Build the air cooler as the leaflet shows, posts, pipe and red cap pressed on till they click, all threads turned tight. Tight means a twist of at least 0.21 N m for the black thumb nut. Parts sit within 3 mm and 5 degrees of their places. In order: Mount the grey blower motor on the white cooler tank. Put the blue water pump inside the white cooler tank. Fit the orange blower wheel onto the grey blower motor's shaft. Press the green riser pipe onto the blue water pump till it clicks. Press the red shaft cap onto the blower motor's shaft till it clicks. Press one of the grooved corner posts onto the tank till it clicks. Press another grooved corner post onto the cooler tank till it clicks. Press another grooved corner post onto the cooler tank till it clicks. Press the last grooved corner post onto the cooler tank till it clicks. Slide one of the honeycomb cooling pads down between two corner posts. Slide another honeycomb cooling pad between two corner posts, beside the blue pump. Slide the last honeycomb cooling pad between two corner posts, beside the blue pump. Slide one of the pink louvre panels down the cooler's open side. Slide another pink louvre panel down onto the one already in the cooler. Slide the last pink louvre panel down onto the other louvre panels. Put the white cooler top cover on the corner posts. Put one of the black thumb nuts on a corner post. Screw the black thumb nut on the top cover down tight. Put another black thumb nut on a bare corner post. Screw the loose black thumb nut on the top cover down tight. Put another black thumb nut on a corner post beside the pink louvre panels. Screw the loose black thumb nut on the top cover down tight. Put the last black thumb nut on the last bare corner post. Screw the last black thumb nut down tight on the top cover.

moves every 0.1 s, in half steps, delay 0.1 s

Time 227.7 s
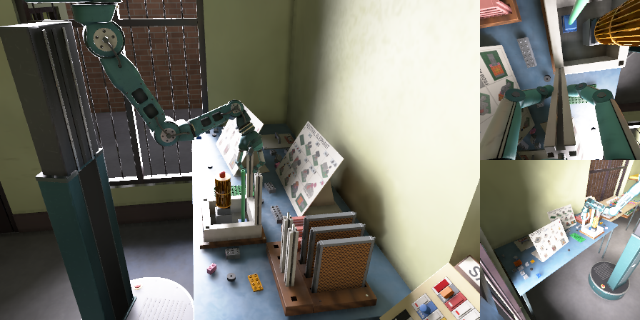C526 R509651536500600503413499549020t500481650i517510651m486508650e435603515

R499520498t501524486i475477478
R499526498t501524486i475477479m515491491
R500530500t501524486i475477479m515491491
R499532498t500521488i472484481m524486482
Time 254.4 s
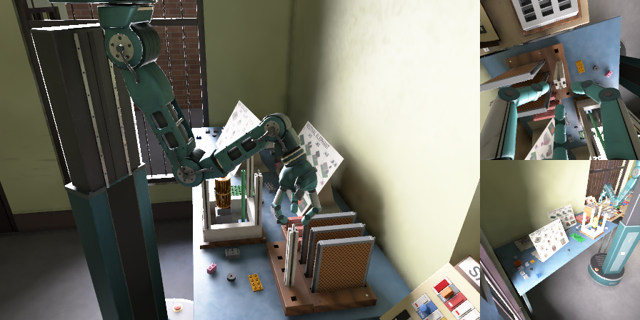C526 R536629428500600500420500560043t500470652i526515652m474515652e467605451

R500528500
R500560500
R500586500500498500500
R500592500
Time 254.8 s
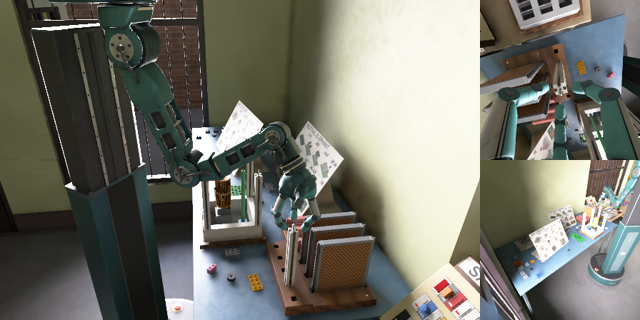C526 R536639428499600500420500560043t500470652i526515652m474515652e463606452

R500584500
R500570500
R500554500
R498542501501498497500
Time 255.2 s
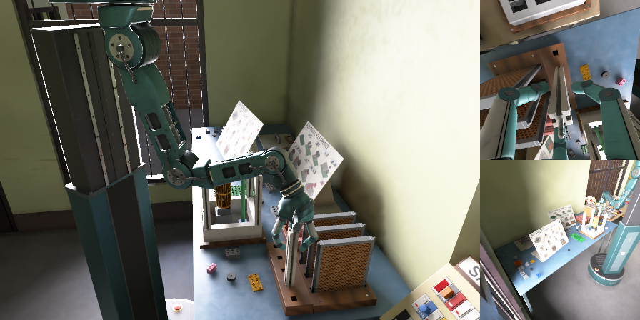C526 R536654428499600500420499559043t500470652i526515652m474515652e459607453

R500532500
R500524500
R500512500
hold
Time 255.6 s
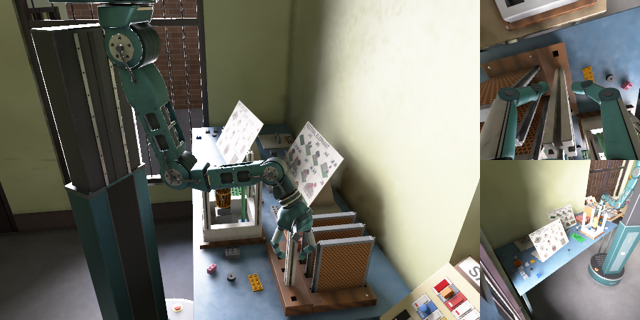C526 R536659428500600500419500559043t500470652i526515652m474515652e458608453

hold
Rt500505500i496497500m505497500
Rt500511500i491495500m510494500
Rt500512500i490494500m511494500
Rt500511500i490494500m509495500
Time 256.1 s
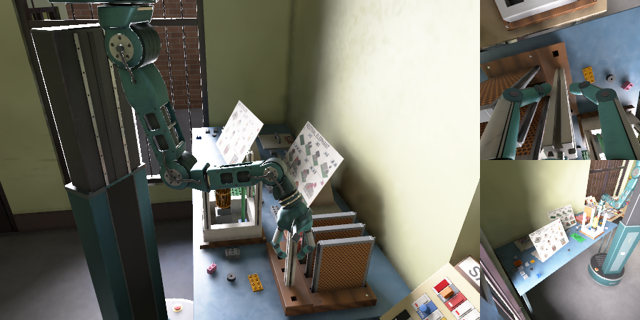C526 R536659428501600500419500559027t500478653i520511653m482510653e458608453

Rt500504497i495497496m506497496
Rt500513492i483490489m517490488
Rt500522485i472484479m527484478
R500500500t500524486i472483479m528484479
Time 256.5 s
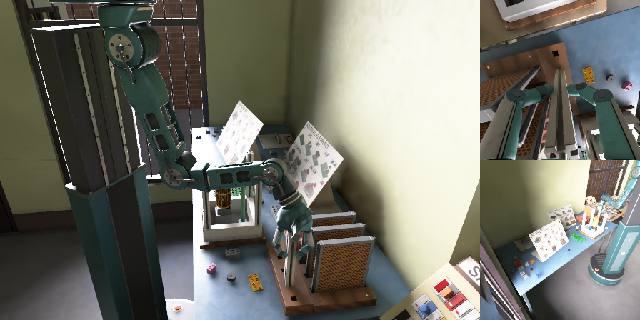C526 R536659428500600500419500559022t500480651i518510651m485509651e458608453

Ri472484480m526485481
Rt500522488m524486483
Ri472483480
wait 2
R499500498498500501500
R499496498
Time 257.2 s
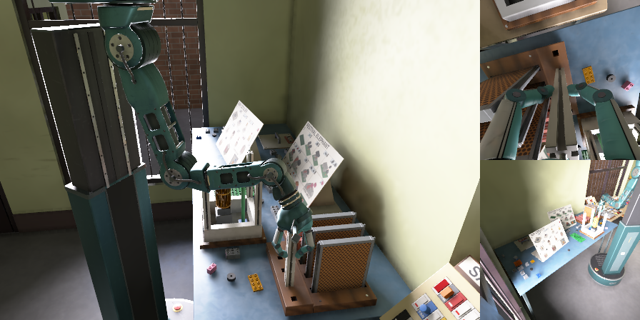C526 R536659428501600500419500559021t500481651i518510651m486508650e458608453

R500474500
R500446500t500519490i474484482m521488486
R500422500t500514493i480487487m515491491
R499410498t500516492i479486486m517490489
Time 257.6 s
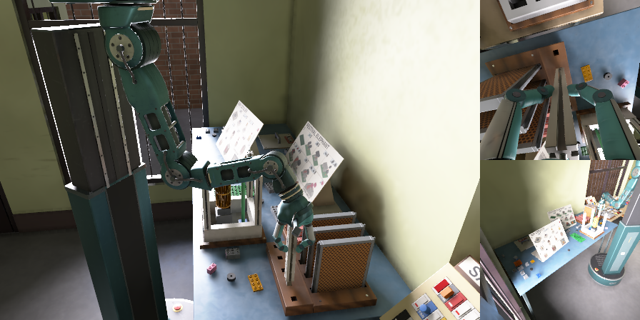C526 R536650428500600500419500559021t500481651i518510651m486508650e459607453

R502406499t500517491i477485484m519490488
R502406499t500519490i474483482m521488486
R501410502t500522488i472482479m524486483
R500418500i472482479
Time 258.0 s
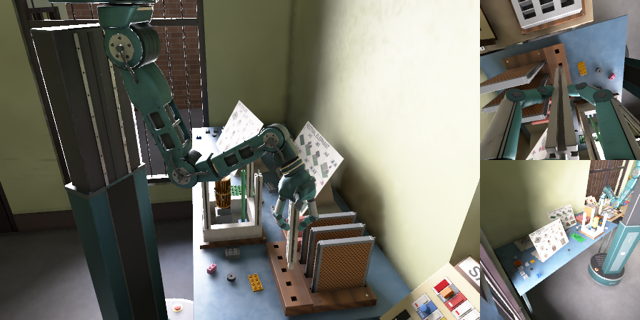C526 R536631428501600500419501559021t500481651i518510651m486508650e465605451

R500432500i472482479
R500446500i472481479
R500470500i472481479m523487484
Ri472481479
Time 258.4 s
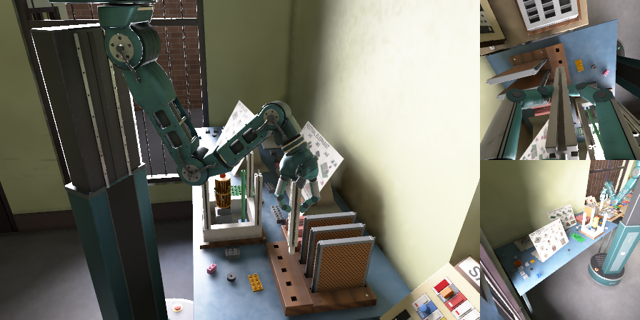C526 R536620428500600500419500559020t500481651i518510651m487508650e471603450

Ri472481479
Ri472481479m523487484
Rt501521488i472481478m523487484
Rt501521488i472481478m523488484 B494500500
Rt501521488i472480478m523488484 B484500500
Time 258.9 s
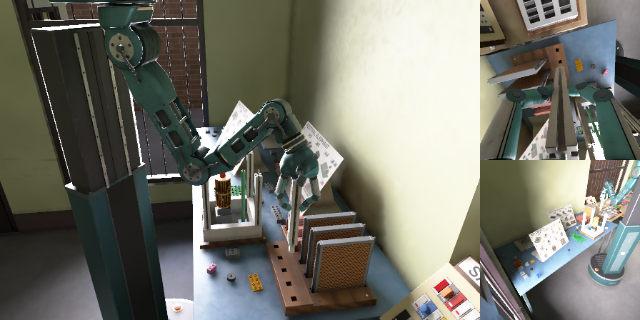C526 R536620428500600500419500559020t500481651i518510651m487508650e471603450

Rt501521488i472480478m523488484 B472500500
Rt501521488i472480478m523488484 B462500499
Rt501521488i472480478m523488484 B452500499
Rt501521488i472480478m523488484 B444500499
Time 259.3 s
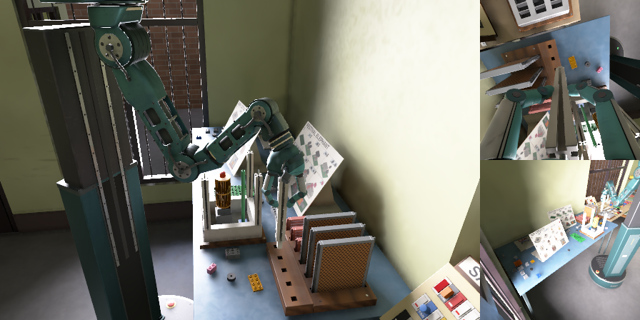C526 R524620436500600500419500559020t500481651i518510651m487508650e458603457

Rt501521488i472480478m523488484 B438500500
Rt501521488i472480478m523488484 B434500500
Rt501521488i472480477m523488484 B431500500
Rt501521488i472480477m523488484 B430500500
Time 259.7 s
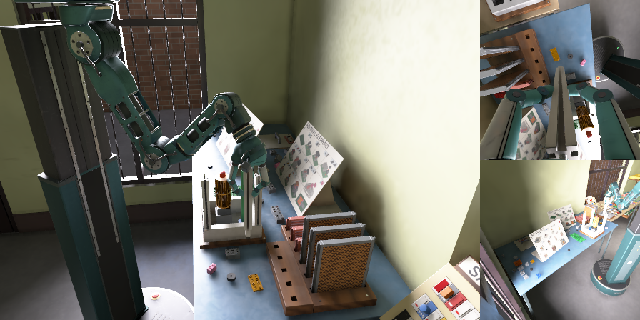C526 R500620449500600500419500559020t500481651i518510651m487508650e435603471

Rt501521488i472479478m523488485 B431500500
Rt501521488i472479478m522488485 B435500500
Rt501521488i472479477m522489485 B441500500
Rt501521488i472479477m522489485 B448500500
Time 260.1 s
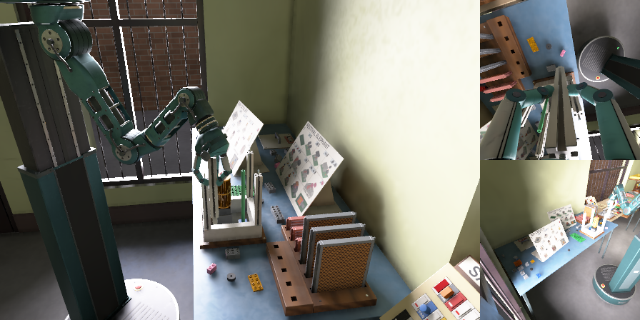C526 R475619463500600500419501559020t500481651i518510651m487508650e411603484

Rt501521488i471479477m522489485 B457500500
Rt501521488i471479477m522489485 B467500500
Rt501521488i471479477m522489485 B478500500
Rt501521488i471479477m522489485
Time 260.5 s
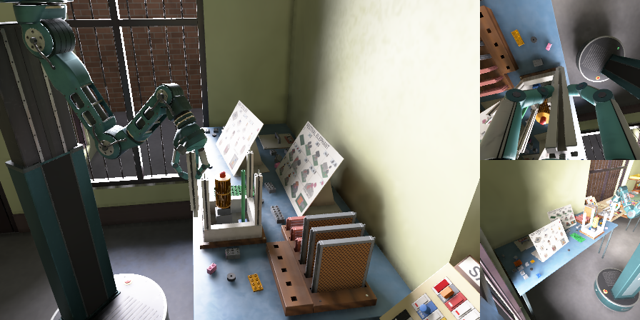C526 R462619470500600500419501559020t500481651i518510651m487508650e398603491

Rt501521488i471479477m522489486
Rt501521488i471479477m522489486
Rt501521488i471479477m522489486
Rt501521488i471479477m522489486
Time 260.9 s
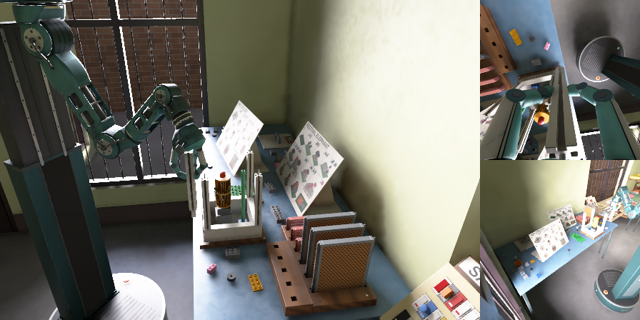C526 R464620469500600500419500559020t500481651i518510651m486508650e398603491

Rt501521488i471479477m522489486
Rt501522488i471478477m522489486
Rt501522488i471478477m521490486
Rt501522488i472478477m521490486
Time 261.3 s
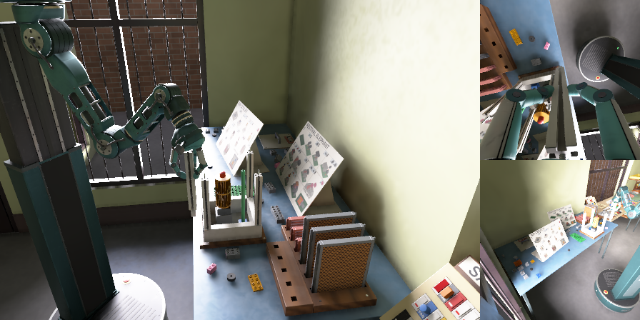C526 R463619470500600500419500559020t500481651i518510651m486508651e398603491

Rt501521488i472478477m521490486
Rt501522488i472478477m521490486
R493502512t501522488i472478476m521490486
R483508535t501522488i472478477m521490487
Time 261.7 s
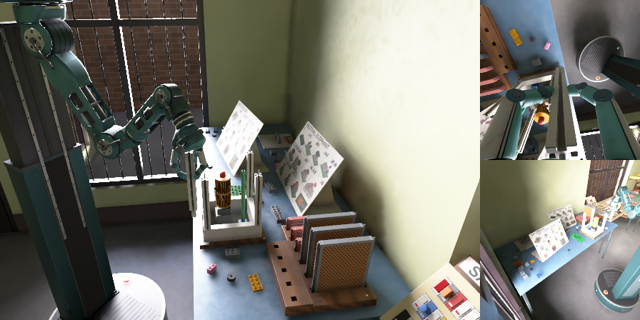C526 R463620470500600500419500559020t500481651i518510651m486508651e397603492

R476516561500498500500t501522488i472478477m521490487
R473524582t501522488i472478477m521490487
R475530593503498501500t501522488i472478477m521490487
R481532599503498501500t501522488i472478477m521490487
